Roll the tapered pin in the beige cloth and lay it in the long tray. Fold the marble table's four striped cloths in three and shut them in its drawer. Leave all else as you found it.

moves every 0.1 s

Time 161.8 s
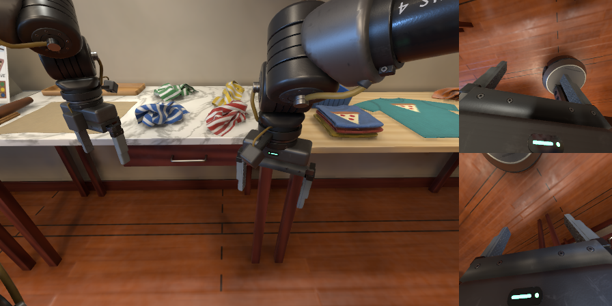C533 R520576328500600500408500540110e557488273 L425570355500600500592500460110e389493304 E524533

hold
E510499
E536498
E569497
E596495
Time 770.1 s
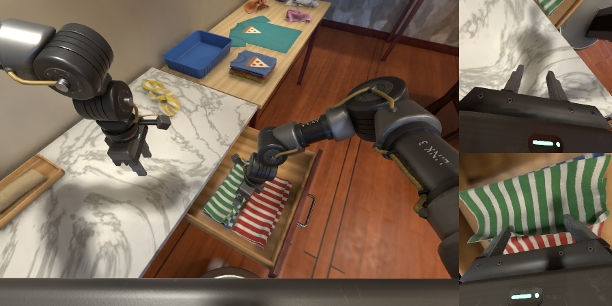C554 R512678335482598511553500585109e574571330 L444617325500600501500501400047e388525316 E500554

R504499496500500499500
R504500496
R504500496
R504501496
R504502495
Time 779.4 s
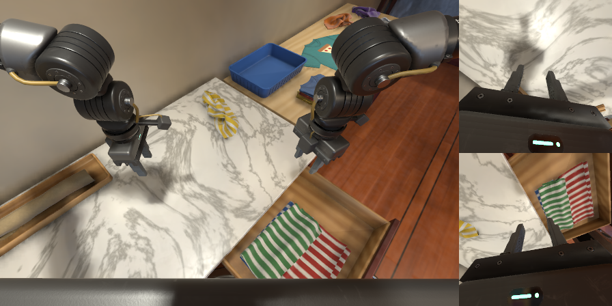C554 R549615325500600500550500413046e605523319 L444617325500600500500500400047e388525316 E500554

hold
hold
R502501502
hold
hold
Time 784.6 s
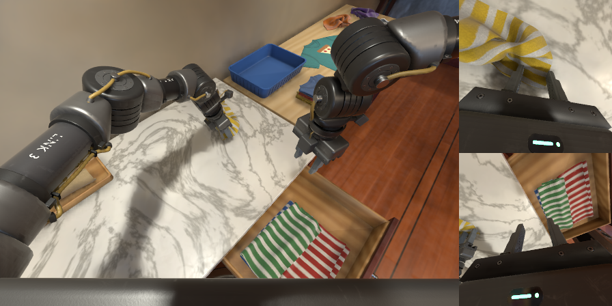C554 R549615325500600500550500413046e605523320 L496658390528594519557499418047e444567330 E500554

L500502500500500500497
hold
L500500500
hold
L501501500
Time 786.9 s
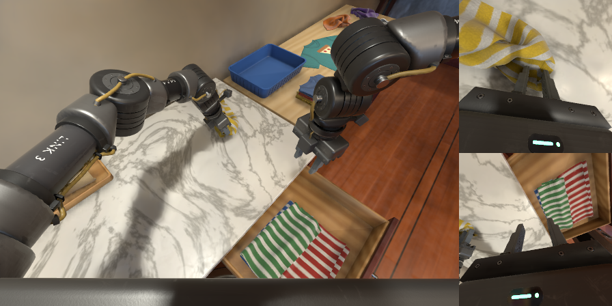C554 R549615326500600500550500413046e605523320 L496658393529594519557499418022e446568330 E500554

L497502502
L497502502500500500496
hold
L498502502500500501495
L498502503
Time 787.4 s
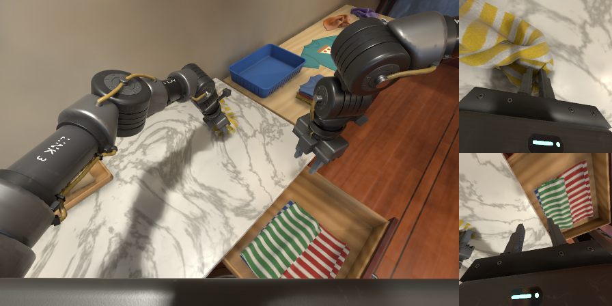C554 R549615326500600500550500413046e605523320 L495658394529594519557499418013e447568330 E500554

L497502503500500500493
L497502504500500500493
L496503504
L498503502500500500495
hold
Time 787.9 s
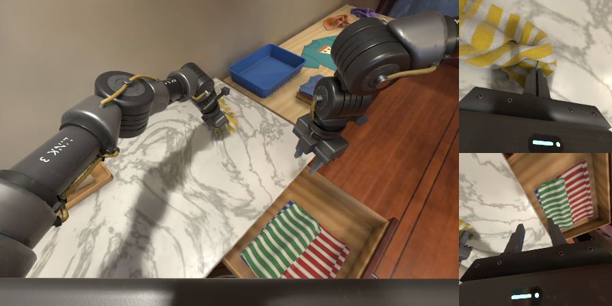C554 R549615326500600500550500413046e605523320 L494658395529594520557499418002e448569330 E500554

hold
L499502499
hold
hold
hold
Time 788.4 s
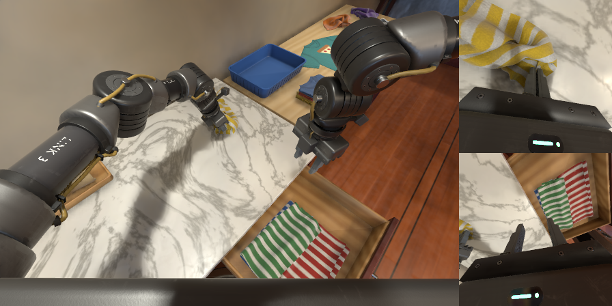C554 R549615326500600500550500413046e605523320 L494658395529594520557499418002e447569330 E500554

L498497496499500501500
L496494491499500503500
L493491487499500503500
L492489483498500503500
L489491479497501503500
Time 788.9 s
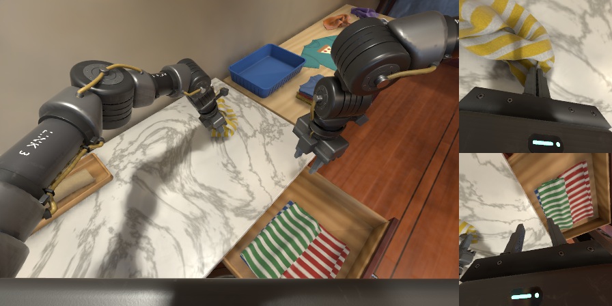C554 R549615325500600500550500413046e605523320 L491654389525595518557500418002e440564331 E500554

L487494476497503504500
L485498473497504504500
L484499471497504505500
L482499471497505505500
L483499471497505504500e481490500
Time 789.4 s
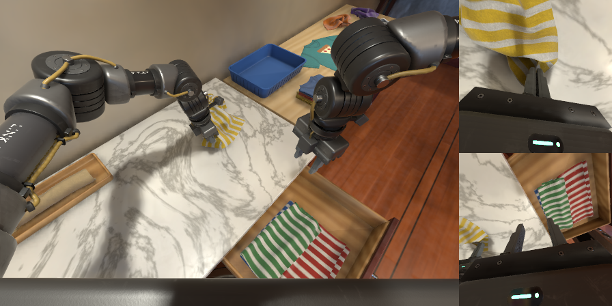C554 R549615325500600500550500413046e605523320 L483653376519597512552501414002e427560331 E500554

L483500470497504504500
L483499469497504505500
L482499470497505505500
L482499471497505505500
L483500471497504505500
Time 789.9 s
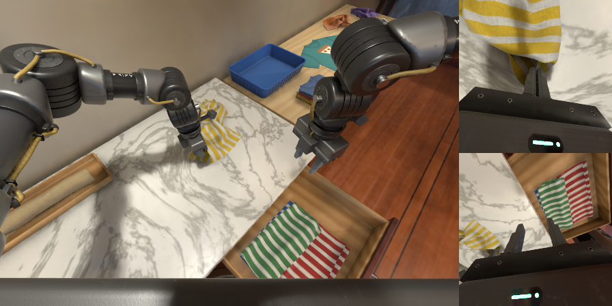C554 R549615325500600500550500413046e605523320 L473653359510599506544501410002e418556330 E500554

L483499470497504505500
L482499470497504505500
L483499471497505504500
L483499472498505504500e490494498
L484499473498504504500e494494499
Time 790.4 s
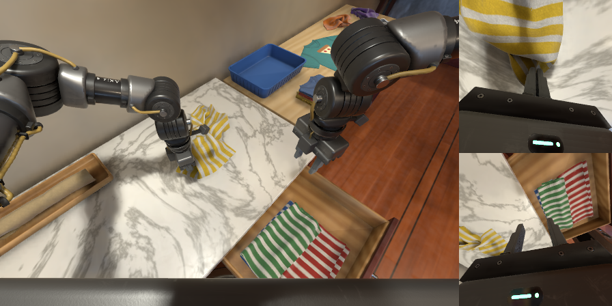C554 R549615325500600500550500413046e605523320 L464653344503600502537501407002e411554329 E500554

L487499478498503504500
L491500485498502503500
L496500492
hold
hold
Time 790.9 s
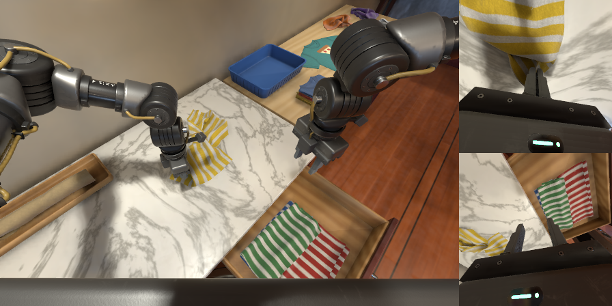C554 R549615325500600500550500413046e605523320 L461653338499600500535500406002e409553329 E500554

hold
hold
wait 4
B500500506
B500500520
R499500500 B500500537
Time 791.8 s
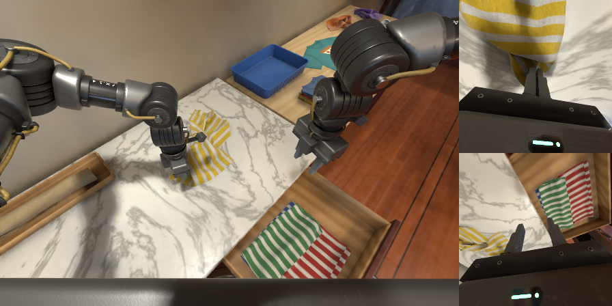C554 R549615326500600500550500413046e604523320 L461653338499600500535500406002e409553329 E500554

B500500551
L497501500 B500500562
R497499500 B500500567
L499500499 B500500570
B500500569
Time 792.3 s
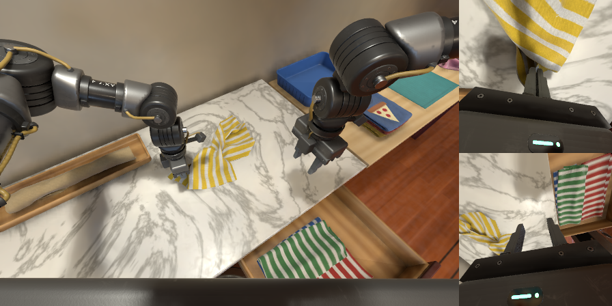C554 R549615326500600500550500413046e605523320 L461653338499600500534500406002e409554329 E500554

B500500562
B500500552
R501500500 L501499500 B499500538
B499500522
R503500499
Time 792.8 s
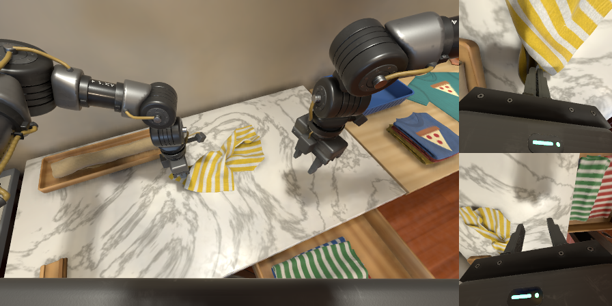C554 R549615326501600500550500413046e605523320 L461653338500600500534500406002e410553329 E500554

R503500499 L503500500
hold
hold
hold
hold
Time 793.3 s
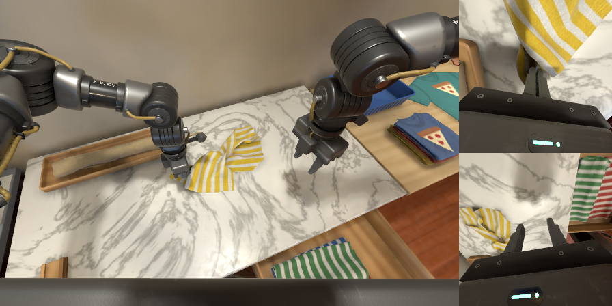C554 R549615326500600500550500413046e605523320 L461653338499600500534500406002e410554329 E500554

hold
hold
hold
hold
R493502501500502500500e492494502
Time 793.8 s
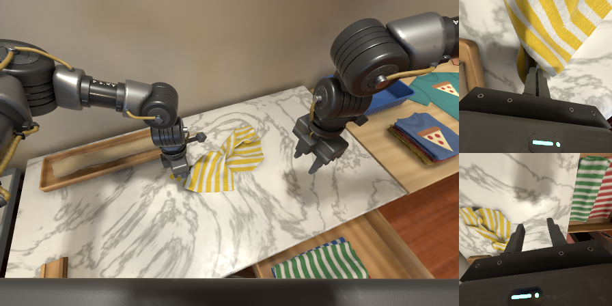C554 R549615326500600500550500413046e605523320 L461653338499600500534500406002e409554329 E500554

R486505502500504500500e482492506
R478508504500506500500e474497510
R471510506500508500500
R466513507500510500500
R464514507500511500500
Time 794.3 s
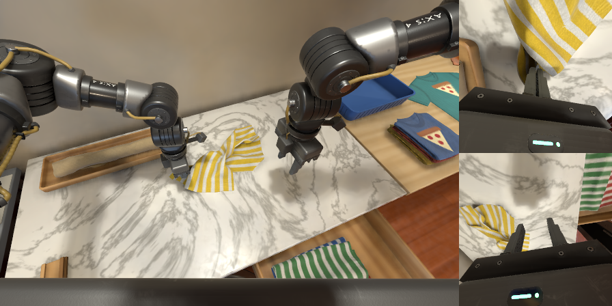C554 R537620328500600500539500408046e591524326 L461653338499600500534500406002e410554329 E500554

R463514507500511500500
R462513507501510500500
R462514507501510500500
R462514507500511501500
R463514507500511501500e463512504
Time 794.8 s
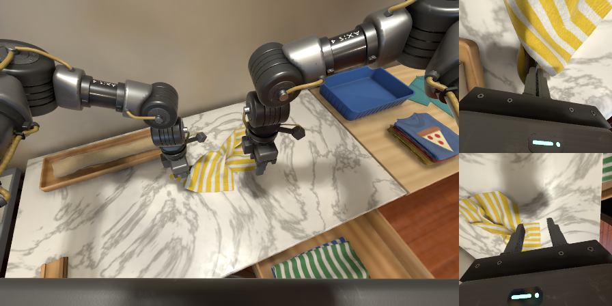C554 R517627332501600500520500402046e571532331 L461653338499600500534500406002e410554329 E500554

R464515507500511500500
R470517505501509500500
R477519504501507501500
R485522502
R491524501500501500500
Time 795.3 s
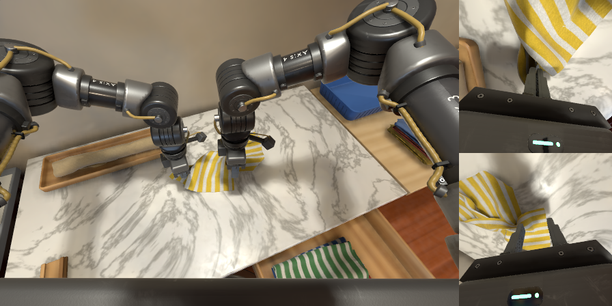C554 R503637334500600500505500400046e557540332 L461653338499600500534500406002e410553329 E500554

R494526501
R496526501
R497523500
R498517499
R499510499
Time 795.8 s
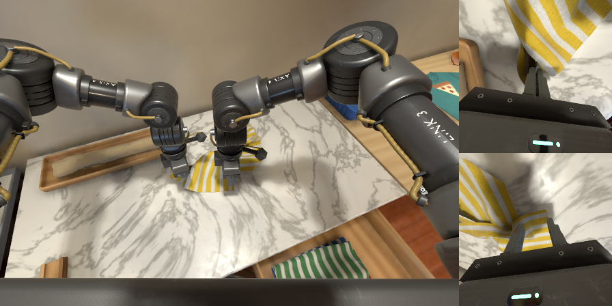C554 R500649334501600500506500400046e553549332 L461653338499600500534500406002e410553329 E500554

hold
hold
hold
R500504500
R501509500
R501513499
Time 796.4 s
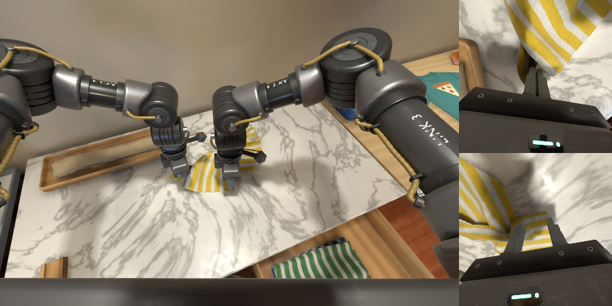C554 R500652335500600500506500400046e552552332 L461653338499600500534500406002e409553329 E500554

R500513498500500501500
R500513498
R500511500
R500507499
hold
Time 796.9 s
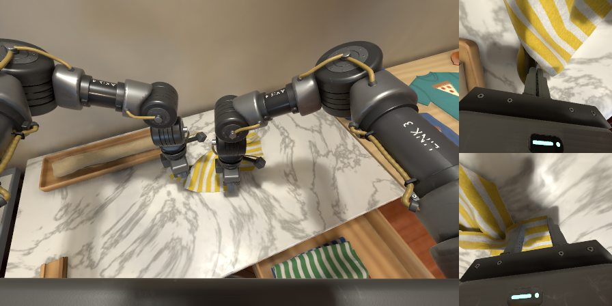C554 R500658334500600500505500400046e552556332 L461653338499600500534500406002e409553329 E500554

R500500500
hold
hold
R500502500
R500504500
R500505499
